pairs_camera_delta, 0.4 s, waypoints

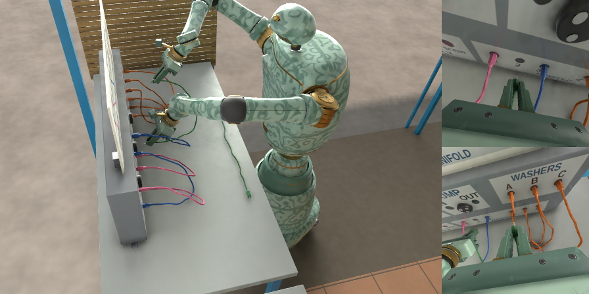R -260 -278 1550, -65 64 42, -25 -70 67, 12. L -281 -23 1512, -64 64 42, -25 -70 67, 12. Base. Camera 1157, 3 -70 -71

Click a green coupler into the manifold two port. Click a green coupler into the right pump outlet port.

R: position x=+0 y=+0 z=+0 grip=-12 | L: position x=-30 y=+5 z=-6 rotation rx=+0.0 ry=+0.1 rz=+0.0 grip=-12 | base forward=+0 left=+0 turn_left=+0.0
